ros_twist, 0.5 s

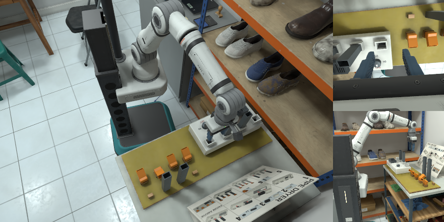R 235 -561 253, 0 -1 -100, -98 -21 0, 52. Base. Camera -71 -888 1044, 15 51 -84, 97 -26 2

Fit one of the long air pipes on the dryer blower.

twist: {linear: {x: -0.195, y: -0.106, z: 0.008}, angular: {x: 0.00, y: -0.01, z: 0.00}}
gripper: {position: 0.052}
cmd_vel: {linear: {x: 0.000, y: 0.000}, angular: {z: 0.000}}
